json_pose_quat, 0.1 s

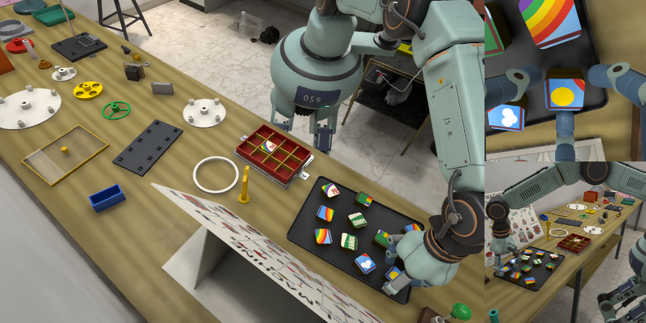R 632 120 28, 0 0 -100, 96 26 0, 45, tips 0 -31 146, 27 15 147, -26 15 147. Base. Camera 850 -203 609, -63 -3 -78, -10 99 4
{"arm": {"position": [0.632, 0.120, 0.028], "rotation": [0.001, -0.607, -0.795, 0.000], "gripper": 0.045, "thumb": [0.000, -0.031, 0.146], "index": [0.027, 0.015, 0.147], "middle": [-0.026, 0.015, 0.147]}, "base": [0.000, 0.000, 0.000]}

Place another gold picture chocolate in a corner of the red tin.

{"arm": {"position": [0.631, 0.120, 0.028], "gripper": 0.041, "thumb": [0.000, -0.027, 0.146], "index": [0.023, 0.013, 0.147], "middle": [-0.022, 0.013, 0.147]}}
